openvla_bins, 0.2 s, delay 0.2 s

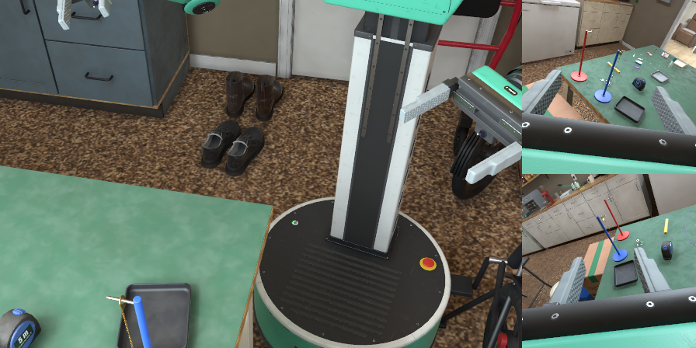R -288 -260 962, 14 79 -59, -96 27 13, 59. L 222 -40 726, -85 45 -26, -51 -64 57, 110. Camera 1631, 0 -74 -67

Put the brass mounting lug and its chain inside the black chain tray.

141 154 108 139 128 135 34 128 128 128 128 128 128 255
